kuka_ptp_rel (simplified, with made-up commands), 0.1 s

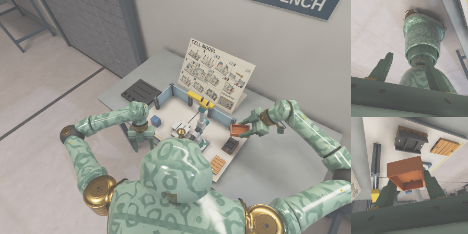R joints 110 64 -92 105 -81 84 -79, 501 -222 144, -1 59 -81, -100 -2 0, 53. L joints 95 55 -76 124 159 -129 -53, 357 214 98, -39 -5 -92, 14 -99 0, 64. Torso joints 219. Base. Camera 12 -56 909, 55 16 -82, 18 -98 -7

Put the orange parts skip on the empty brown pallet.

R: PTP_REL {A1 -0.10, A2 -1.72, A3 0.27, A4 2.33, A5 0.52, A6 2.19, A7 -4.11}
R: GRIP(42.2)
